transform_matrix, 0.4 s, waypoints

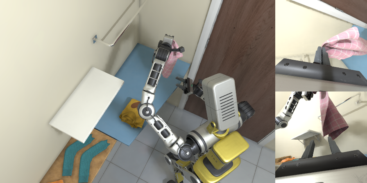R 467 -81 159, 48 66 57, 81 -59 0, 45. L 558 -34 514, 57 -70 -42, -25 34 -91, 2. Base. Camera -145 624 1554, 43 -27 -86, -53 -85 0
right matrix: -0.335 0.811 0.480 0.467 -0.467 -0.585 0.663 -0.081 0.819 -0.002 0.574 0.159; gripper: 0.045
left matrix: -0.781 -0.251 0.572 0.558 -0.625 0.341 -0.703 -0.034 -0.018 -0.906 -0.423 0.514; gripper: 0.002
base: 0.000 0.000 0.000

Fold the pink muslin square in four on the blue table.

right matrix: -0.345 0.811 0.472 0.480 -0.480 -0.585 0.654 -0.071 0.807 -0.001 0.591 0.163
left gripper: 0.000
